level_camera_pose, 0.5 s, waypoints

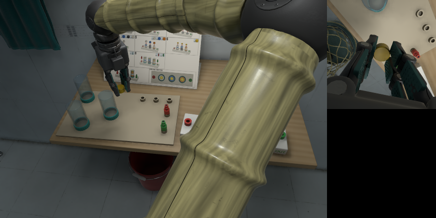R -171 522 621, 0 100 1, 87 -1 49, 25. Base. Camera 722, -4 72 70, 100 6 0
R457630405500600501587499549025 B500500500

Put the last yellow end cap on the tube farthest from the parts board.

R505632396501600500588499547022
